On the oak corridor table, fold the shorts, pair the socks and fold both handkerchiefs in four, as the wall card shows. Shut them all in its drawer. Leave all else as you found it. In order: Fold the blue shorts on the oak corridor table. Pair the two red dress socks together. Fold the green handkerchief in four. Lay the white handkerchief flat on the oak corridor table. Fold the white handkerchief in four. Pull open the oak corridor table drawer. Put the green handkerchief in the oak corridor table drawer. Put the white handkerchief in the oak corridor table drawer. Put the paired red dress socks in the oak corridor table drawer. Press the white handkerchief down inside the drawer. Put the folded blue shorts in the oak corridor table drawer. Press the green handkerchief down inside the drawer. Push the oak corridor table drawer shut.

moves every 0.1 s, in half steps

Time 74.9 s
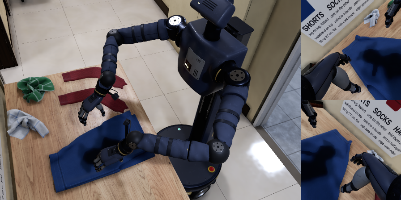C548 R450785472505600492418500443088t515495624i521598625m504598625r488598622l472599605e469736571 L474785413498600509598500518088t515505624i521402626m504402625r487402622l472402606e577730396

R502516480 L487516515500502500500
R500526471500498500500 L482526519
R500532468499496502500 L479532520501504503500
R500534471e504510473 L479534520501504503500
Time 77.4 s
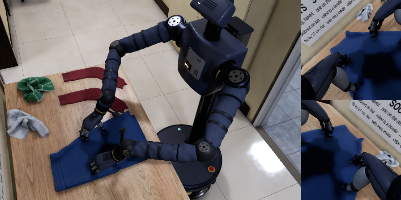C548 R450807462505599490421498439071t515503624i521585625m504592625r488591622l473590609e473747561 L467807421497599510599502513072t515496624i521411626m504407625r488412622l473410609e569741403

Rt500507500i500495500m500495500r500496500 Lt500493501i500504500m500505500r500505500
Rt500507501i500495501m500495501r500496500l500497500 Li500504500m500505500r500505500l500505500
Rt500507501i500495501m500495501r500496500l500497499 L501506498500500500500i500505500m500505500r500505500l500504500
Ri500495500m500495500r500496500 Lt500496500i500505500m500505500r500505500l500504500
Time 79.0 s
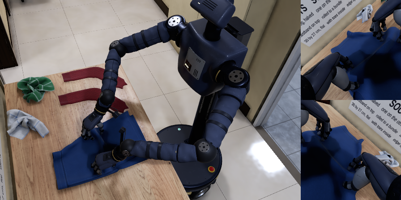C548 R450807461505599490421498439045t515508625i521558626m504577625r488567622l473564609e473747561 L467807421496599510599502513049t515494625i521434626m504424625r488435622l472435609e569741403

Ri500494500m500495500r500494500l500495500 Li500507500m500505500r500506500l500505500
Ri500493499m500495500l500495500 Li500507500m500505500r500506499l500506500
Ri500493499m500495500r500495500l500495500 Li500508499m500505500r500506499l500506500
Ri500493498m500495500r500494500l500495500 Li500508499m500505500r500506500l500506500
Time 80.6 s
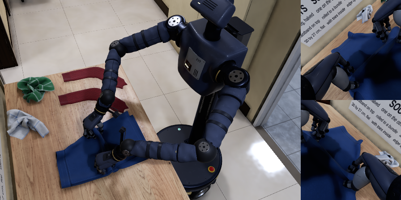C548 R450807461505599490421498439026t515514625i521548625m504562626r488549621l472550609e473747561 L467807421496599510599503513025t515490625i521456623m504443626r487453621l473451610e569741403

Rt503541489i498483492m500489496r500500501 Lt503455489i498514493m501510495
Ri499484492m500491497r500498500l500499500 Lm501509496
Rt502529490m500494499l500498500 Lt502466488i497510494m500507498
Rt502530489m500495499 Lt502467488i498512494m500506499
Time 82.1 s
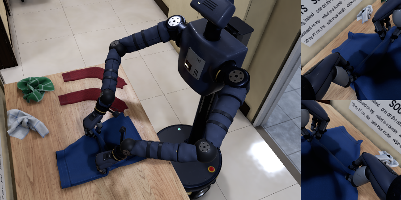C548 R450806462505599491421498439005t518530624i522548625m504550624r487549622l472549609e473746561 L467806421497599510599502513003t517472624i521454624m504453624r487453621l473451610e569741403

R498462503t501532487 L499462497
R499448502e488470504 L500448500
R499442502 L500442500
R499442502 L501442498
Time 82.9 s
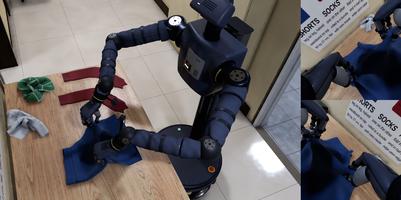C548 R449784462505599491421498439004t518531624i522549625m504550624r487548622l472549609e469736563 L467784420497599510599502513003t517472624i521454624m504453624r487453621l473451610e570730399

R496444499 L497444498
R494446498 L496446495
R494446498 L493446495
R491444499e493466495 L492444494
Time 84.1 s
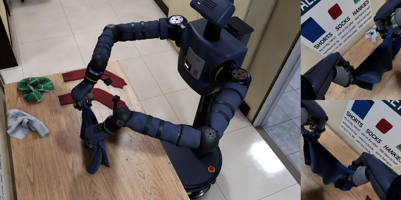C548 R444752460505599491421498439004t518531624i522549625m504550624r487548622l472549609e466721559 L461752417497599510599502513003t517471624i521453624m504453624r487453621l473451610e565717400

R496488499 L498488496
R499496502
hold
L501500498
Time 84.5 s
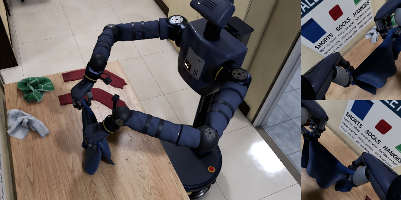C548 R443751460505599491421498439004t518531624i522549625m504550624r487548622l472549609e466720559 L461751417496599510599502513003t517471624i521453624m504453624r487453621l473451610e565716400

hold
hold
hold
R499500502
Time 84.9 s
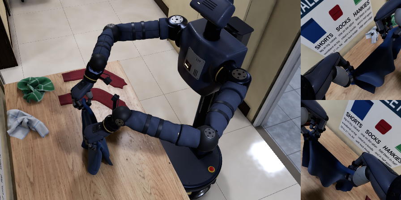C548 R443751460505599491421498439004t518531624i522549625m504550624r487548622l472549609e466720559 L461751417496599510599502513003t517471624i521453624m504453624r487453621l473451610e564716400

hold
hold
hold
hold
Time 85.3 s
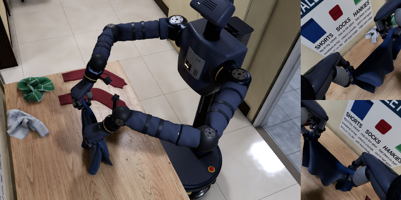C548 R443751460505599491421498439004t518531624i522549625m504550624r487548622l472549609e466720559 L461751417496599510599502513003t517471624i521453624m504453624r487453621l473451610e564716400

hold
hold
hold
hold
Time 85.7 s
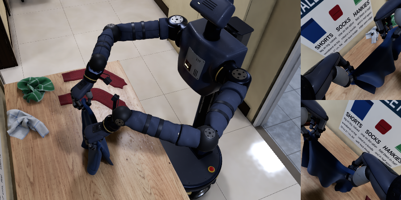C548 R443751460505599491421498439004t518531624i522549625m504550624r487548622l472549609e466720559 L461751417496599510599502513003t517471624i521453624m504453624r487453621l473451610e564716400

hold
hold
hold
hold
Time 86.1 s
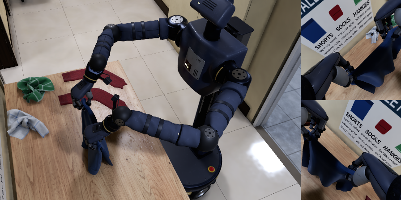C548 R443751460505599491421498439004t518531624i522549625m504550624r487548622l472549609e466720559 L461751417496599510599502513003t517471624i521453624m504453624r487453621l473451610e564716400

hold
hold
hold
hold
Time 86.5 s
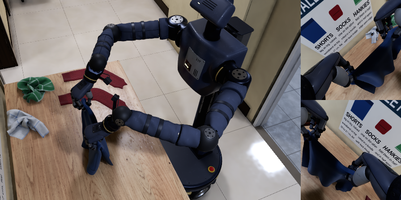C548 R443751460505599491421498439004t518531624i522549625m504550624r487548622l472549609e466720559 L461751417496599510599502513003t517471624i521453624m504453624r487453621l473451610e564716400

hold
hold
hold
hold
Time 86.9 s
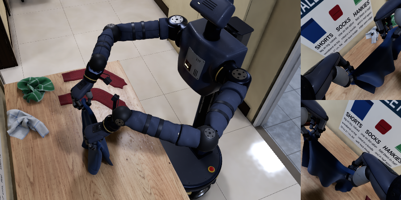C548 R443751460505599491421498439004t518531624i522549625m504550624r487548622l472549609e466720559 L461751417496599510599502513003t517471624i521453624m504453624r487453621l473451610e564716400

hold
hold
hold
hold
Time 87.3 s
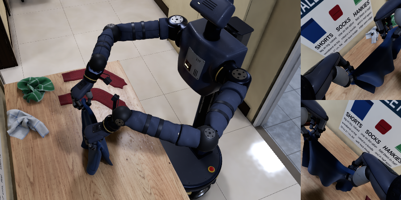C548 R443751460505599491421498439004t518531624i522549625m504550624r487548622l472549609e466720559 L461751417496599510599502513003t517471624i521453624m504453624r487453621l473451610e564716400

hold
hold
hold
hold
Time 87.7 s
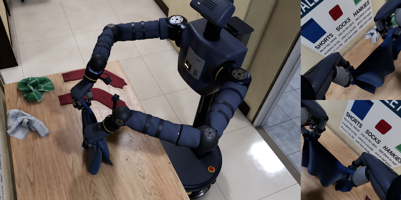C548 R443751460505599491421498439004t518531624i522549625m504550624r487548622l472549609e466720559 L461751417496599510599502513003t517471624i521453624m504453624r487453621l473451610e564716400

hold
hold
hold
hold
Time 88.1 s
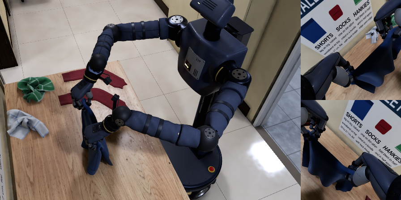C548 R443751460505599491421498439004t518531624i522549625m504550624r487548622l472549609e466720559 L461751417496599510599502513003t517471624i521453624m504453624r487453621l473451610e564716400

hold
R498500492 L502500487
R499500480500502500500 L503500475
R501500467499502502500 L503502463499498502500
R499500458 L503502453e509494494
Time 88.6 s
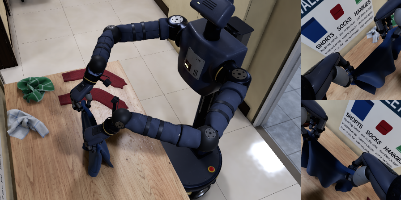C548 R443751456505599490420498439004t518531624i522549625m504550624r487548622l472549609e467720555 L461751413496599510599503514003t517471624i521453624m504453624r487453621l473451610e565716400

R498500457499502502500e507488458 L502500451499498502500
R499498458499504502500e508488460 L501498452499498502500
R498496460498504503500e510494461 L502498455499498502500
R499500458e512500457 L503500453499498502500
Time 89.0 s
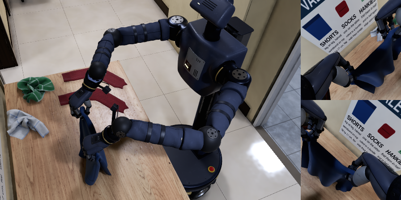C548 R443751446504599489419497441004t518531624i522549625m504550624r487548622l472549609e469718546 L461751404495599510599504515003t517471624i521453624m504453624r487453621l473451610e566715399

R498500457498502503500e512494457 L502498451
R499500456 L502500451499498502500
R499500458 L501500452499498502500
R498498460498502503500 L501500452499498502500
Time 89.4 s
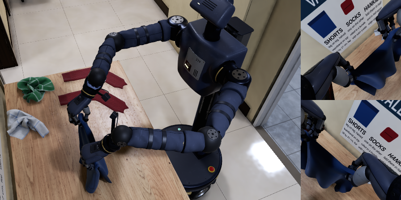C548 R443751437503599489419495441004t518531624i522549625m504550624r487548622l472549609e472717536 L461751394493599510599505516003t517471624i521453624m504453624r487453621l473451610e566715399

R499498463 L502500458499498502500
R498500467501502503500 L502500462499498502500
R497500476501502503500 L503500471499498502500
R499500484 L502500480
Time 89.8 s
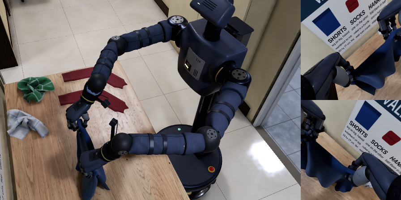C548 R443751429501599488418494442004t518531624i522549625m504550624r487548622l472549609e475717529 L460750387492599510598506517003t516471624i521453624m504453624r487453621l473451610e566716399

L501500488
L501500496
hold
hold
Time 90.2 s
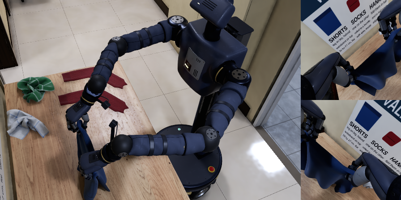C548 R443751428500599488418493443004t518531624i522549625m504550624r487548622l472549609e476716528 L460750385492599509598506517003t516471624i521453624m504453624r487453621l473451610e565716399

hold
hold
hold
R507508507499502502500 L513508502499500502500
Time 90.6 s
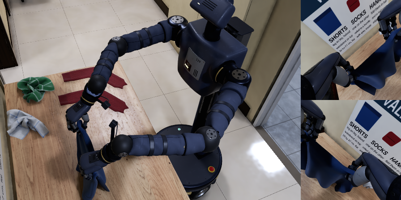C548 R443751428500599488418493443004t518531624i522549625m504550624r487548622l472549609e476716528 L460750385492599509598507517003t516471624i521453624m504453624r487453621l473451610e565716399

R518516512498502503500 L523518506498500503500
R530526516497500505500 L534526511498500506500
R535528519495500507500 L540528513499498509500
R537532521495502507500 L541532514499498509500
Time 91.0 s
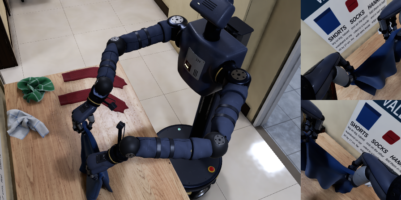C548 R448755430497599485418489443004t518531624i522549625m504550624r487548622l472549609e474720533 L466755388487599508598511518003t516471624i521453624m504453624r487453621l473451610e575720395

R538532519495502507500 L541532514497500508500
R538532519497500505500e492516526 L543532515498500506500
R540532520497500505500 L543534515499500504500
R539532522497502505500 L543532515499500504500
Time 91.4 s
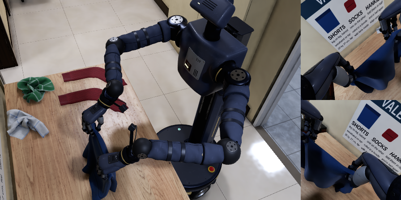C548 R456761434492598482419483444004t518531624i522550625m504550624r487548622l472549609e472724537 L474762391482598507597516518003t516471624i521453625m504453624r487453621l473451610e586724392

R540534520497502505500 L543532515498498506500
R538532519497500505500 L543532515498498506500
R540532520497500505500 L543534515498500506500
R540532520497500505500 L542532517500500507500
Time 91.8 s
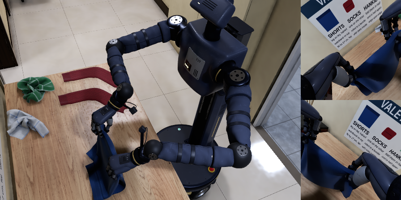C548 R465768437488597479419479445004t518531624i522550625m504550624r487548622l472549609e472730540 L483768394478597506596521519003t516471624i521453625m504453624r487453621l473451610e597727390

R540534520497502505500 L542532517500500507500
R540532520497502505500e502518508 L543532515498500506500
R541532521497500505500 L543532515498500506500
R540530520497500505500 L543532515498500506500
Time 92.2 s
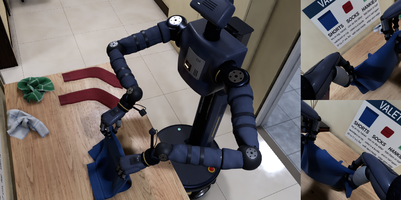C548 R473774441485596476420474446004t518531624i522550626m504550624r487548622l472549609e472734542 L491774398473596505595526519003t516471624i521453625m504453624r487453621l473451610e607729390

R540532520497502505500m501493496 L543532515500498507500e547504503
R540532520495502507500 L542530517500498507500e544502503
R540532520495500507500 L542530517498500506500
R541532521497500505500 L543532515498500506500
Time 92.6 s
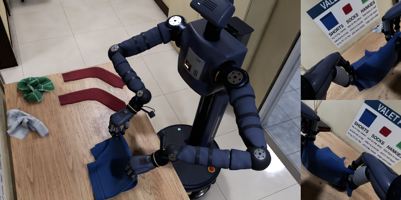C548 R481780444480594473421469448004t518531624i522550626m505550624r487548622l472549609e474740543 L499781401468595504593531519003t516471624i521453625m504453624r487453621l473451610e616730391

R540532520497500505500 L543532515500500507500
R536530518497502505500e509520497 L540530516498500506500
R533526515498502506500 L534524514498500506500
R525518513 L528518509
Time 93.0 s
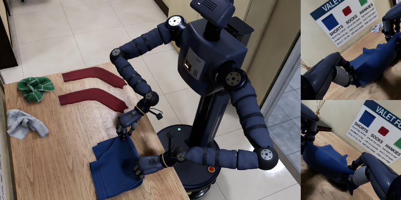C548 R489786447476593471422464449004t518531624i522550626m505550624r487548622l472549609e476745542 L507786404463593503591536519003t517470624i521453625m504453625r487453621l473451610e624732393

R518514510498500503500 L520514506501500503500
R510508507
hold
hold
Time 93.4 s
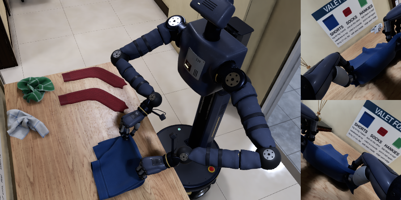C548 R491788448475592470422462450004t518531624i522550626m505550624r487548622l472549609e477747542 L509788405462592504591537519003t517470624i521453625m504453625r487453621l473451610e626733393

L503502499
R501502503 L504502501
R508508506499500502500 L511508502499500502500
R518514510498500503500 L518514505497500505500
R525520513495500507500 L528520509497498508500
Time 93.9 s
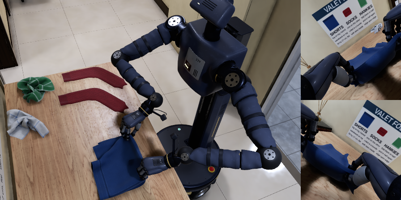C548 R493789449474592470422461450004t518531624i522550626m505550624r487548622l472549609e478748542 L510789406460592503590539519003t517470624i521452625m504453625r487453621l473451610e628733394

R531524514494500508500 L534522514499498509500
R535524517494500508500 L537524513499500509500
R536524518494502508500e516522494 L537524513499500509500
R536524518494502508500e516520491 L537524513498500511500
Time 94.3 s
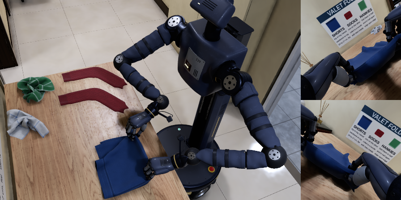C548 R499794452468588466425454452004t518532624i522550626m505550624r487548622l472549609e481753541 L517794409454589501587545520003t516470624i521452625m504452625r487453621l473451610e635736397

R535524517494502508500e517522492 L536524515498500511500
R535524517494502508500e519526494 L536524515499498512500
R536524518493500510500 L536522515499498512500
R538524519492500509500e528538502 L537524516499500512500
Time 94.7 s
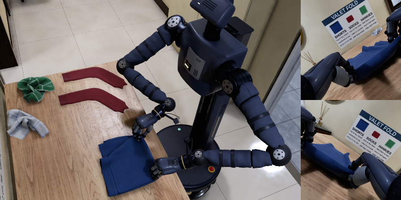C548 R506798455462584462428447455004t518532624i522550626m505550624r487548622l472549609e485758539 L524798411447585500583552520003t516470624i521452625m504452625r487453621l473451610e643741403

R536520518492502509500e534548511 L537522516496500512500e548538547
R535518517493502510500e536552515 L536520515498498511500
R531516514494500508500e535546517 L530514513499498509500
R524514511495500507500e527536516 L522512510500500507500
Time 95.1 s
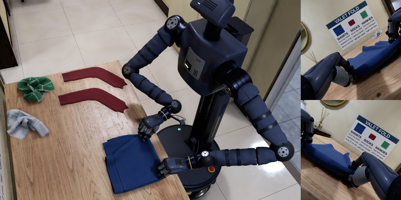C548 R513802457456580459431441459004t518532624i522550626m505550624r487548622l472549609e492768542 L531802414440580498578559520003t516470624i521452625m504452625r487453621l473451610e653749413

R516510509e521526512 L517510507498500506500
R508506506499500502500
L504502501
hold
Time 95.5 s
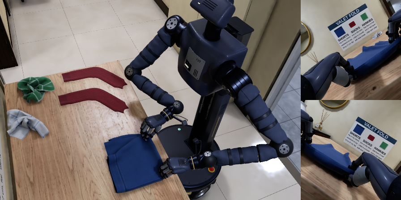C548 R515803458455578458432439460004t518532624i522550626m505550624r487548622l472549609e494771543 L533803415438578498577561519003t516470624i521452625m504452625r487452622l473451610e657755421

hold
hold
Rt500529488 Lt502470488i498518491
Rt499521493i498490495m499500499r500505501l498506501 Lt501478493i499509496m500500498r499494501l498495501
Rt497503499i499509501m499512501r500514501l498517501 Lt499495499i500489502m500486501r500487501l498483501
